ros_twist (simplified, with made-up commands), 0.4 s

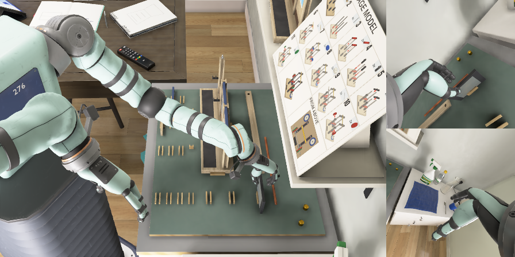R 430 -55 454, 0 0 -100, 100 0 0, 81, tips 13 -10 103, 18 89 104, 3 90 105. L 570 356 99, -1 0 -100, -85 -52 0, 22, tips 13 -22 105, 18 -56 105, 4 -57 105. Base. Camera 746 -316 1106, -34 56 -76, 85 53 0

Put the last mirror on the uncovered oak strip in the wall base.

right_twist: {linear: {x: 0.000, y: 0.000, z: 0.000}, angular: {x: 0.00, y: 0.00, z: 0.00}}
right_gripper: {position: 0.081}
right_thumb: {thumb_x: 0.000, thumb_y: 0.000, thumb_z: 0.000}
right_index: {index_x: 0.000, index_y: 0.000, index_z: 0.000}
right_middle: {middle_x: 0.000, middle_y: 0.000, middle_z: 0.000}
left_twist: {linear: {x: 0.004, y: -0.010, z: -0.035}, angular: {x: 0.01, y: -0.02, z: 0.02}}
left_gripper: {position: 0.012}
left_thumb: {thumb_x: 0.000, thumb_y: -0.017, thumb_z: 0.000}
left_index: {index_x: 0.000, index_y: 0.010, index_z: 0.000}
left_middle: {middle_x: 0.000, middle_y: 0.013, middle_z: 0.000}
cmd_vel: {linear: {x: 0.000, y: 0.000}, angular: {z: 0.000}}
